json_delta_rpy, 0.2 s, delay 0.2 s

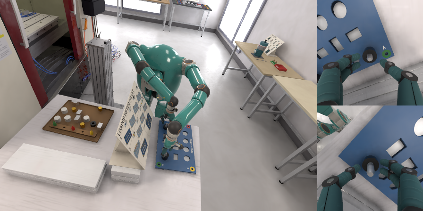R 369 231 56, 1 1 -100, 40 92 1, 45, tips 0 -31 145, 12 31 147, -12 30 146. L 608 305 95, -1 0 -100, 97 -23 -1, 45, tips 0 31 145, 12 -30 146, -12 -30 147. Base. Camera 1190 328 969, -73 -16 -67, -35 92 15

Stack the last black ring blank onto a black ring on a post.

{"right": {"position": {"x": -4.0, "y": -4.4, "z": 27.7}, "rotation": {"roll": -0.5, "pitch": 0.0, "yaw": 0.0}, "grip": 0.37}, "left": {"position": {"x": -10.9, "y": -14.2, "z": 44.1}, "rotation": {"roll": -0.5, "pitch": -0.2, "yaw": 0.0}, "grip": 0.27, "thumb": {"thumb_x": 0.0, "thumb_y": -1.0, "thumb_z": -0.1}, "index": {"index_x": 0.0, "index_y": 1.9, "index_z": -0.1}, "middle": {"middle_x": 0.0, "middle_y": 1.0, "middle_z": -0.1}}}
